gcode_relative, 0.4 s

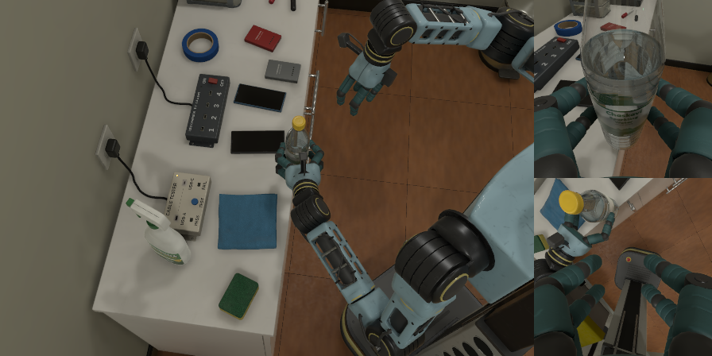R 454 65 331, 4 20 -98, 20 -96 -19, 41, tips 19 -29 131, 19 29 131, -19 29 131, -19 -29 131. L 508 175 126, 81 -46 -38, -49 -87 0, 50, tips 18 33 131, 19 -34 131, -19 -35 131, -19 33 131. Camera 22 589 1314, 36 -23 -90, -58 -81 -2

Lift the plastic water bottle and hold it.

T1 G91 G1 X7.8 Y16.9 Z-9.3 A-8.2 B1.8 C-8.4 S41.4
T2 G91 G1 X-33.3 Y-55.0 Z0.4 A0.2 B0.1 C-5.8 S35.6
